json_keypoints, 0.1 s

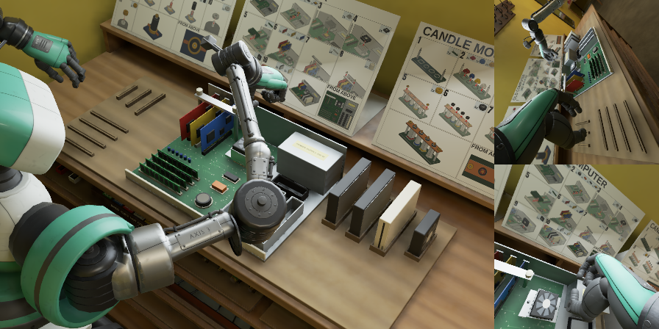R 649 -117 195, 6 7 -100, 98 -20 5, 12, tips 18 28 106, 18 66 107, 6 43 75, -10 40 66, -22 39 59. L 428 308 205, 36 9 -93, -36 93 -5, 30, tips 14 -24 124, 24 -69 125, 7 -70 125, -10 -40 66, -21 -39 60. Base. Camera -251 -771 1026, 58 45 -68, 61 -79 0
{"right": {"points": [640.9, -125.3, 314.4, 633.1, -114.3, 194.1, 664.3, -120.5, 195.7], "thumb": [17.7, 27.9, 105.8], "index": [17.7, 66.0, 107.4], "middle": [6.5, 43.4, 74.5], "ring": [-9.9, 40.3, 66.0], "little": [-21.6, 38.5, 59.3]}, "left": {"points": [384.2, 297.1, 316.2, 418.6, 330.9, 203.6, 436.6, 284.2, 206.2], "thumb": [14.5, -24.4, 124.3], "index": [23.9, -69.4, 125.1], "middle": [6.6, -69.7, 125.2], "ring": [-9.8, -40.2, 65.8], "little": [-21.1, -38.9, 59.7]}, "base": [0.0, 0.0, 0.000]}

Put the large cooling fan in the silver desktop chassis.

{"right": {"points": [637.2, -148.2, 319.2, 628.4, -143.9, 198.6, 659.8, -144.8, 200.3], "thumb": [18.3, 28.0, 105.9], "index": [17.7, 65.8, 107.1], "middle": [5.7, 43.2, 74.6], "ring": [-10.0, 40.3, 66.2], "little": [-21.4, 38.3, 59.2]}, "left": {"points": [384.2, 297.1, 315.8, 418.6, 331.1, 203.1, 436.6, 284.2, 205.7], "thumb": [14.6, -24.2, 124.3], "little": [-20.9, -38.8, 59.7]}}
